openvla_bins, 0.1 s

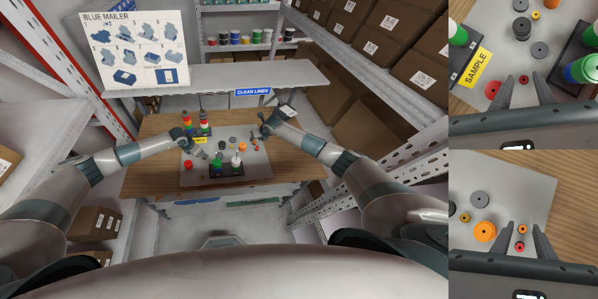R 198 -66 956, -10 20 98, 97 -21 15, 45. L -124 23 890, 31 30 90, 69 59 -43, 45. Base. Head -5 54. Camera 798, 0 -58 -81

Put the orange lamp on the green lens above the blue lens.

128 131 132 128 128 128 90 128 128 128 128 128 128 90 128 128 128 128 128
